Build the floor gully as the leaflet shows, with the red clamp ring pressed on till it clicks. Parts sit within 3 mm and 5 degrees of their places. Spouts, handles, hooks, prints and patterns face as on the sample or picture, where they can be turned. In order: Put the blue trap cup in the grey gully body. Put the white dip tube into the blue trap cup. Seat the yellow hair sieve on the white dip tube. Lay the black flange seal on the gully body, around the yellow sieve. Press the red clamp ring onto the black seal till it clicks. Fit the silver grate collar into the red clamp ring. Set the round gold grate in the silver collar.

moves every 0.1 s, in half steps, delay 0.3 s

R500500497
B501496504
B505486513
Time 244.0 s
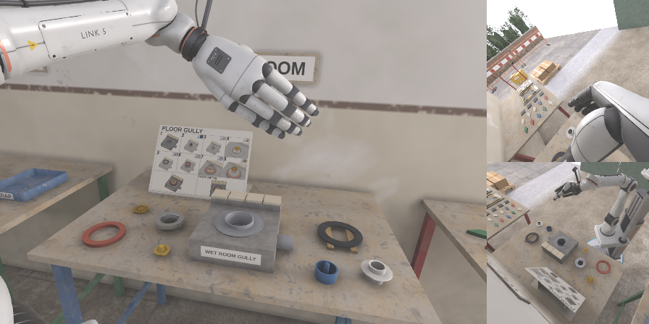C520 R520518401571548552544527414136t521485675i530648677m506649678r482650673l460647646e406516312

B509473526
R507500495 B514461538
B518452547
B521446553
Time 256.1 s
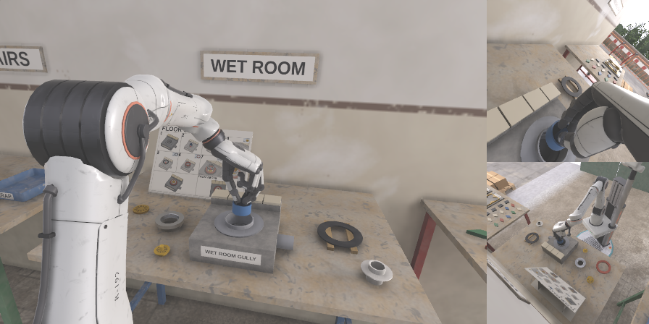C520 R498598438500600500599500515002t521555676i533580678m509578677r486560582l469558575e456519325

R491508489
R483522482
R484540484
R492550490
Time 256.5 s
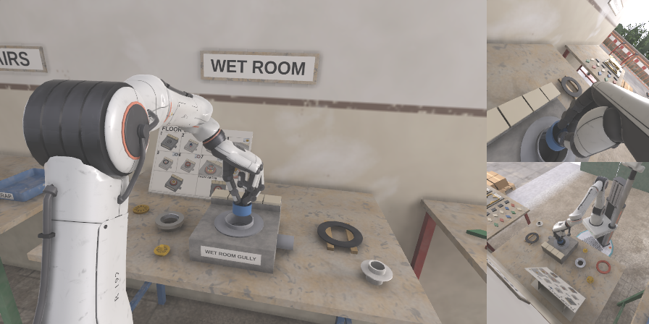C520 R498598438500600500599500515002t521555677i533580679m509577677r486560582l469559574e456519325

R498552497
R501548497
R501542497
R501532497
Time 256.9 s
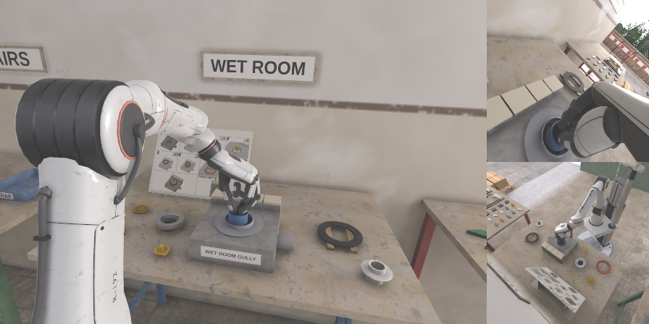C520 R496609435500600500599500515002t521555677i533580679m509577677r486560582l469559574e456519325

R501518497
hold
R501498497
hold
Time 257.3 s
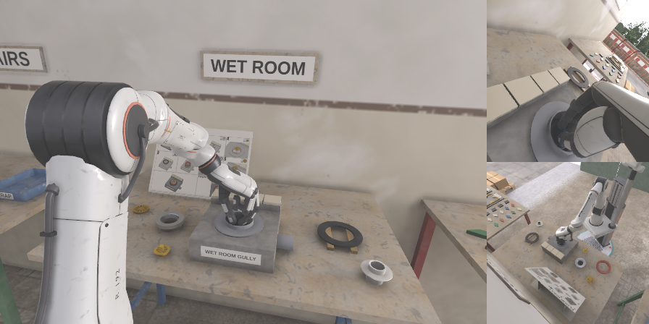C520 R496616435500600499599500515002t521555677i533580679m509577677r486560582l469559574e456519327

Rt501504499i500497499m500499500
R501496497t500501500i500499500m500499500
R501494497t500499500i500501500m500501500
R501492497t500499500i499501500
R501488497t500498500i499502500m500502500
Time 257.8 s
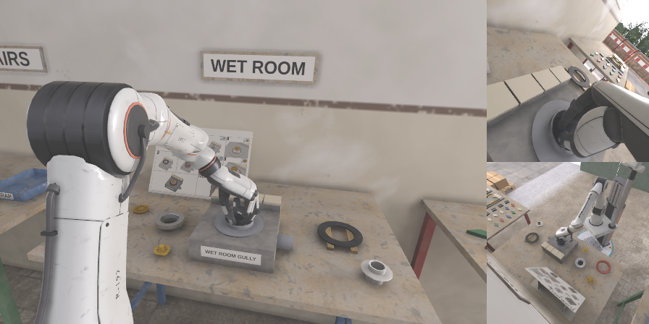C520 R496616435500600500599500515003t521554677i534580679m509577678r486560582l469559574e456519327

R501474497t500498500i500503500m500503500
R505458497t500495500i500506500m500507500r500499502l500499502
R529452486503500498500t500490499i500509499m500511500r500500504l500498505
R558458472510502497500t500486499i500513499m500515500r500500505l500499505
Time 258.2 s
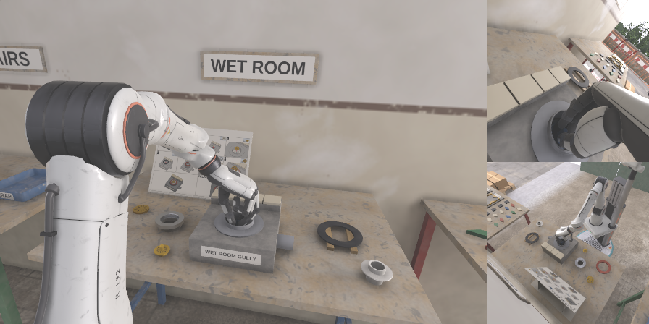C520 R496614435500600500599500514008t521552677i533582679m509580678r486560582l469559574e456519326

R579472461518502492500t500486500i500512500m500513501r500500505l500500504
R588486456525502488500m500508500l500500502
R589498455528502484500m500503500r500500503l500500502
R591502454528502480500r500500503l500500502
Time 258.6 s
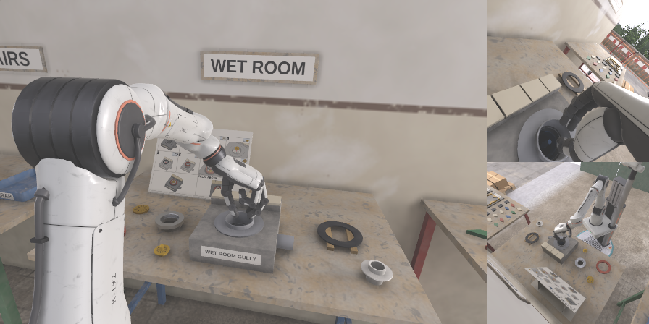C520 R504605432502600505599497514033t521540676i533594678m509594677r486560587l469557579e457517317

R589506455522504481500t501500500i501500500l501500502
R589508458515504485500r500499502
R592512460508504489500l501499501
R595512461500506491500r500499501
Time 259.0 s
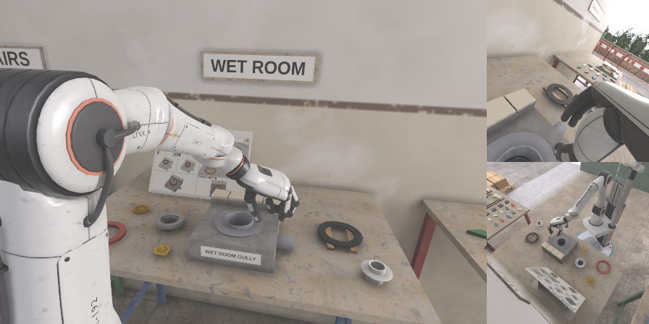C520 R527605423515596525598482510044t521533677i533599678m509599678r486559591l469557582e456515305

R594512464496506493500r500499501l500499501
R596512463494504497500r500499501
R595512466488504502500l501499501
R598512466480506509500
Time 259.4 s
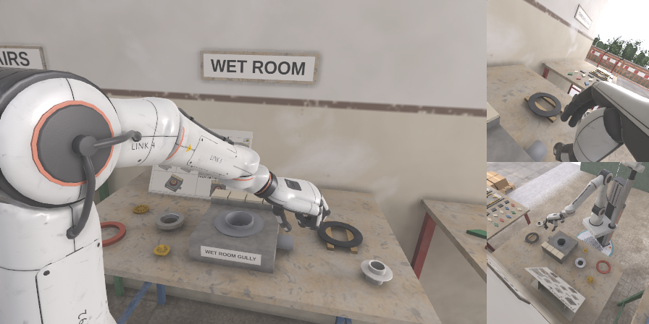C520 R545607416520594527597477508044t521534677i534599678m509599678r486558593l469556583e457515306

R601514467475504516500
R601514467475504521500
R596514467478504519500
R591514470484502516500
